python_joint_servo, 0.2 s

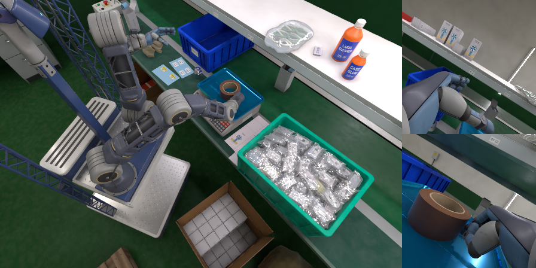R joints -46 57 6 84 129 35 -131, 562 483 122, -13 56 -82, 41 78 47, 0, tips 18 37 68, 15 39 104, 5 36 62, -8 34 56. L joints 97 5 -30 136 95 86 -57, 204 500 410, 99 11 -11, 10 -99 -6, 81, tips 13 10 103, 18 -89 104, 3 -89 105, -11 -90 102. Torso joints 487. Camera 706 -288 1036, -23 46 -86, 93 37 -5
right.servo_j([-0.811, 0.990, 0.107, 1.465, 2.244, 0.605, -2.288])
right.gripper.move(0.000)
right.move_thumb(0.018, 0.037, 0.068)
right.move_index(0.015, 0.039, 0.104)
right.move_middle(0.005, 0.036, 0.062)
right.move_ring(-0.008, 0.034, 0.056)
left.servo_j([1.691, 0.081, -0.527, 2.378, 1.650, 1.492, -0.989])
left.gripper.move(0.081)
left.move_thumb(0.013, 0.010, 0.103)
left.move_index(0.018, -0.089, 0.104)
left.move_middle(0.003, -0.089, 0.105)
left.move_ring(-0.011, -0.090, 0.102)
torso.move(0.487)

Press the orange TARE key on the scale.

right.move_index(0.015, 0.040, 0.105)
